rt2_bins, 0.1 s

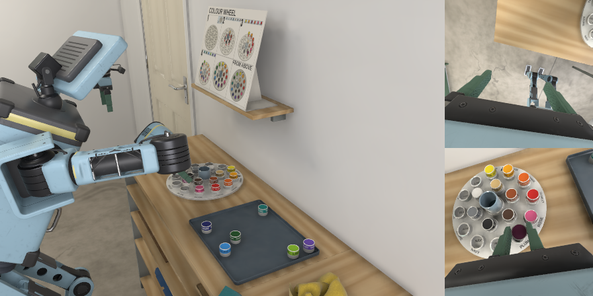R 523 -72 71, 59 -1 -80, -1 -100 0, 31. L 348 347 263, 0 0 -100, 0 -100 0, 110. Base. Camera 100 -1290 717, 39 83 -39, 90 -44 -4

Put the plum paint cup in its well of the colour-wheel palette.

0 127 130 126 128 128 128 255 128 128 128 128 128 128 0 128 128 128
